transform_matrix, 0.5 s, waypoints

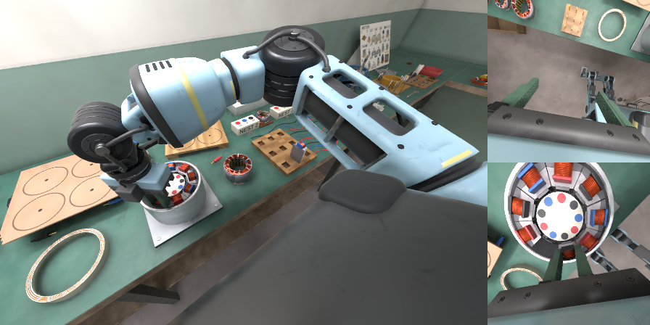R 472 7 106, 0 0 -100, -67 -74 0, 24. L 279 432 434, 0 0 -100, 0 -100 0, 110. Base. Head -36 48. Camera 193 -46 464, 54 -39 -74, -59 -81 0
right matrix: 0.744 -0.668 -0.001 0.472 -0.668 -0.744 -0.001 0.007 0.000 0.002 -1.000 0.106; gripper: 0.024
left matrix: 1.000 0.000 0.002 0.279 0.000 -1.000 0.000 0.432 0.002 0.000 -1.000 0.434; gripper: 0.110
base: 0.000 0.000 0.000
head: -0.628 0.838

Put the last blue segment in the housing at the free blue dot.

right matrix: 0.744 -0.668 0.006 0.472 -0.669 -0.744 0.006 0.007 0.000 -0.008 -1.000 0.106; gripper: 0.039
left matrix: 1.000 0.000 0.000 0.279 0.000 -1.000 0.000 0.432 0.000 0.000 -1.000 0.434
